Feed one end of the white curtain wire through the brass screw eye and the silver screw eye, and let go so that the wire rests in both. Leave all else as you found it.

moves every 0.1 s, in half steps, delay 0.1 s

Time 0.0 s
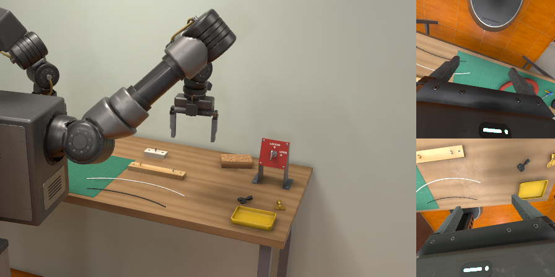C522 R496662645500600500598500480110e503572585 L390668636500600500402500521110e336571655

hold
B501500496
B503500486
B506500473
B509500459
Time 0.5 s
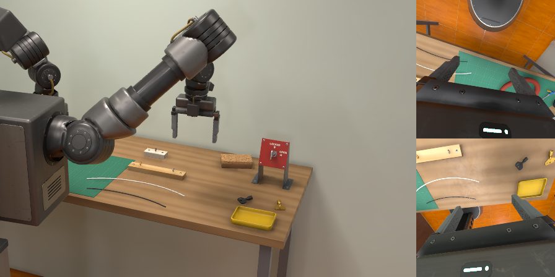C522 R498662642500600500597500477110e504572583 L392668636500600500403500523110e338571657

R504502498 B512499448
L503500500 B514499438
R502500497 B516499432
L501500498 B517499427
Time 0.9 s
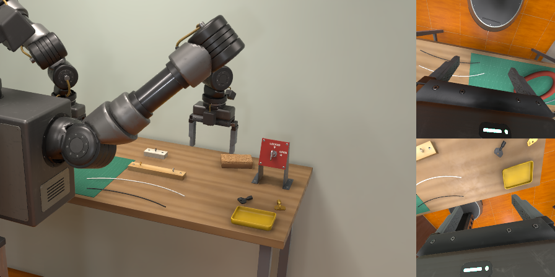C522 R512663624500600500592500461110e507572567 L406669636500600500408500539110e354571664

B517499425
B517499425
B517499428
B516499434
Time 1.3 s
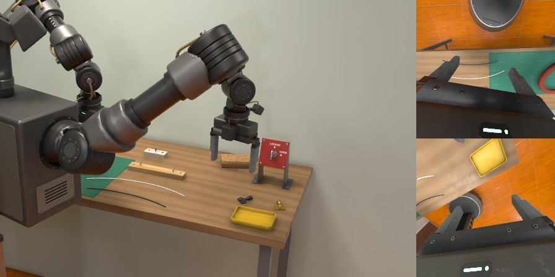C522 R525663597500600500581500442110e507572543 L425669632500600500419500558110e380571672

B513499442
B511499453
R496498501 B508500464
B505500477
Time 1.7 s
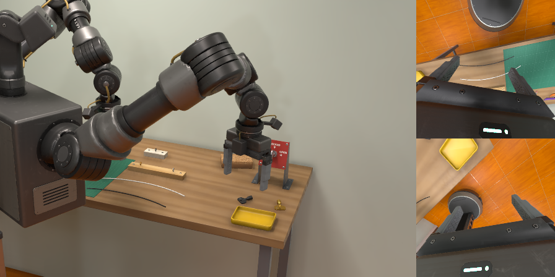C522 R531663576500600500571500429110e504572524 L437669627500600500429500571110e401571673

L498500502
R499498504 L495498503
hold
hold
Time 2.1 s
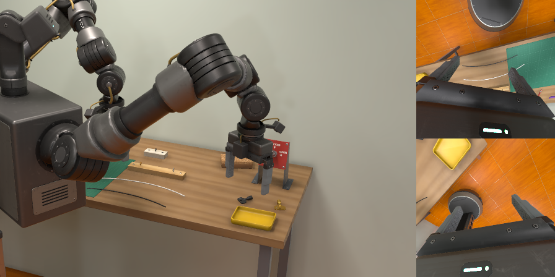C522 R531662573500600500569500427110e503572520 L439668626500600500431500573110e406571673

hold
hold
L510506512500480500492
L525514526500460500477
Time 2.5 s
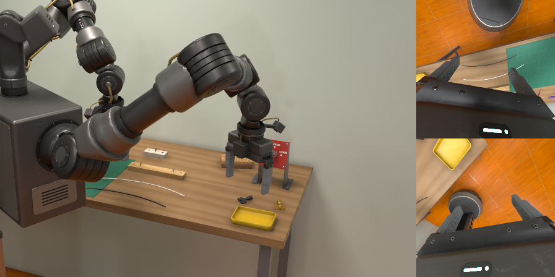C522 R531663573500600500569500427110e503572520 L439668626500600500430500572110e406571673

L539522538500438500500
L548528545500424500467
L555534553500416500500
L558536557500416498478
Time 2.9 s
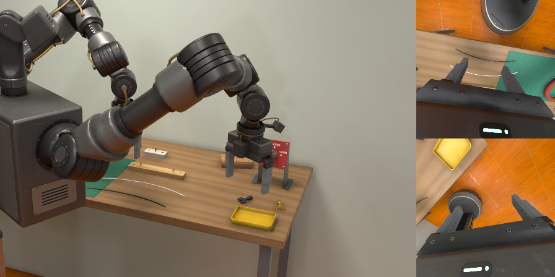C522 R531662573500600500569500427110e503572520 L448674635499600500405499531070e409576677

L560534559500416498500
L560534557500416498479
L560540557500416500500
L557546555502418500494
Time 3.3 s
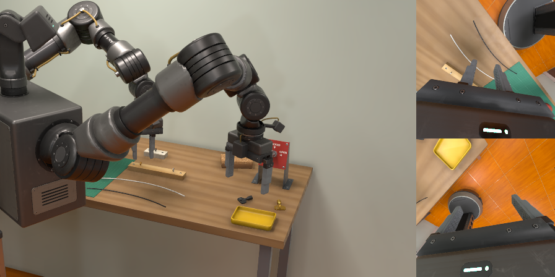C522 R531662573500600500569500427110e503572520 L460681647500600499405500469036e413586682

L553554550502422498500e525554508
L546560545502428498500e525556506
L539558538500442498500e524554503
L532552529500458498497
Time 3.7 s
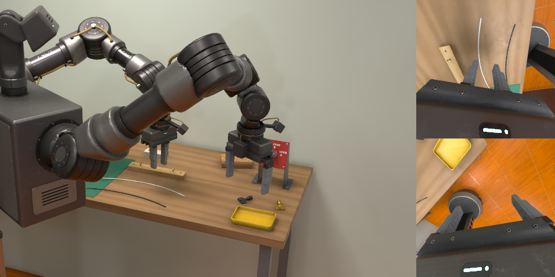C522 R531662573500600500569500427110e503572520 L471693658499600500436499423033e419599684

L523540520500476498500
L516528514500490498500
L509514507
hold
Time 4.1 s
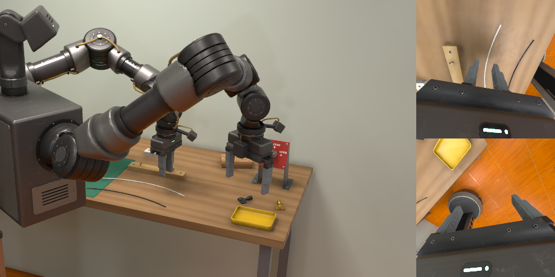C522 R531663573500600500569500427110e503572520 L476701662500600499449500414030e422607684

hold
hold
hold
L496516497500500500496
L493532495502500500491
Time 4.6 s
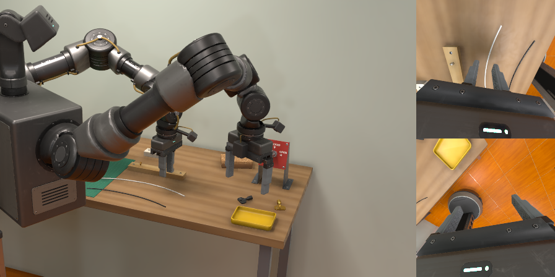C522 R531662573500600500569500427110e503572520 L476701662501600500449500414030e423607684

L493542493
L493542495500500502486
L494538497
L498528500500500500483
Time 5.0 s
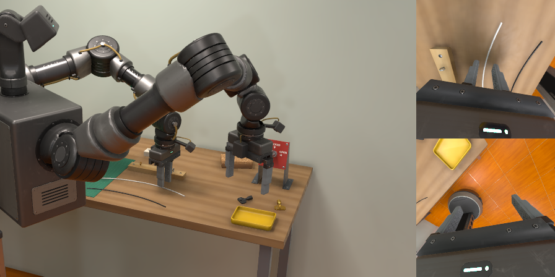C522 R531662573500600500569500427110e503572520 L474710661499600500449500414030e424612684

L498518500
L500512500
L500506500
hold
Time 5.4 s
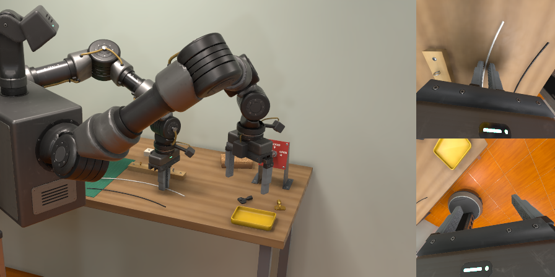C522 R531662573500600500569500427110e503571520 L474713661500600500449500414013e425616684

hold
L500504500500500500487
hold
hold
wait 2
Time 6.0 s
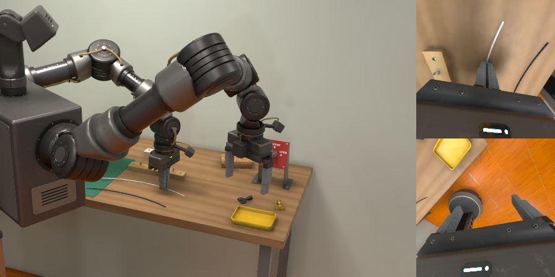C522 R531662573500600500569500427110e503572520 L474713661500600500449500414003e425616684

hold
L495484505500498500500
L488462510
L479440519500496500500
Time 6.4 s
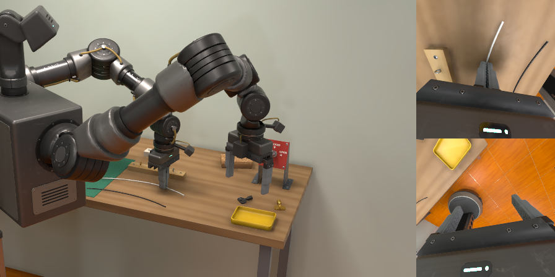C522 R531663573500600500569500427110e503572520 L474711661500600500450500414003e424615685

L470432528500494500500
L453446544500492500500
L437470557500490502500
L430488564500488502500
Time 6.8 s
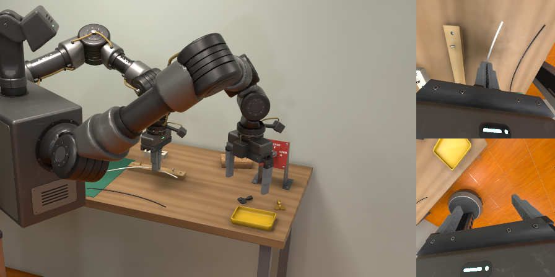C522 R531662573500600500569500427110e503572520 L466700668500600501454501411003e417606692

L427494568500488500500
L426498566500488500500
L426496566500488502500e427490554
L428496566500490502500e426488548
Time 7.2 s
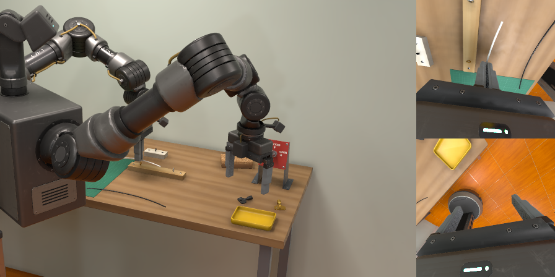C522 R531662573500600500569500427110e503572520 L450698683500600500462500407003e402603706

L428498566500490500500e422492547
L430498564500488500500
L437502559500488500500
L455518542
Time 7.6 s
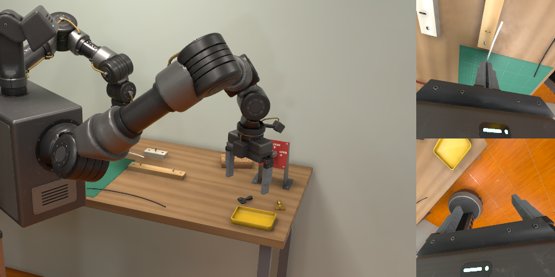C522 R531662573500600500569500427110e503572520 L435698697500600500470500405003e385602716

L476534525500496502500
L495540509
L502536502
L502522498
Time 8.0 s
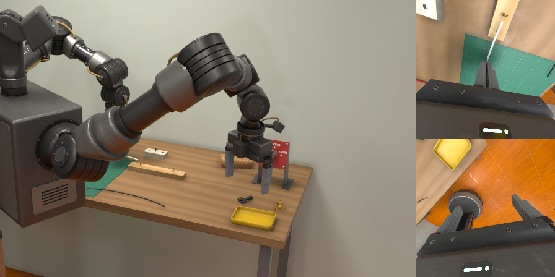C522 R531662573500600500569500427110e503572520 L430705701499600500473500404003e379606721

hold
hold
hold
L502500498
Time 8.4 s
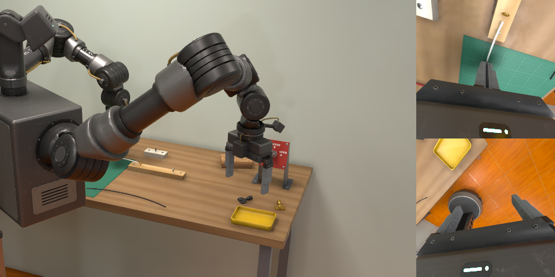C522 R531662573500600500569500427110e503572520 L430706701499600500472500404003e380608721

L505500497
L508500497
L511500496
L511500496
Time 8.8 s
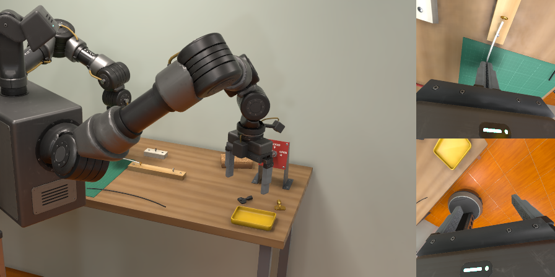C522 R531662573500600500569500427110e503572520 L432706701499600500472500404003e381608720

L513502494
L518502490
L522502487
L533500485
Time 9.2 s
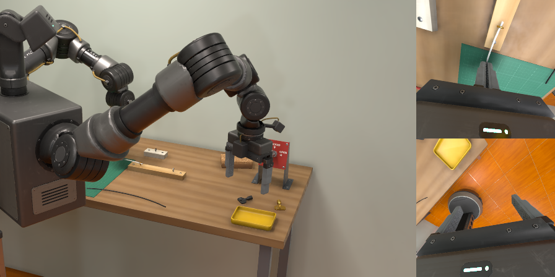C522 R531662573500600500569500427110e503572520 L435707699499600500472500404003e384609719

L543502480
L545502480
L543502484
L536500487
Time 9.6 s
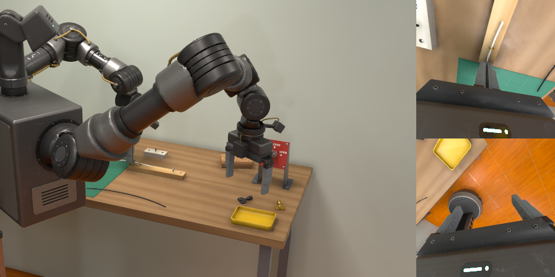C522 R531662573500600500569500427110e503572520 L444707695499600500472500404003e392610715

L528500490500500498525
L515500494
L507500497
hold
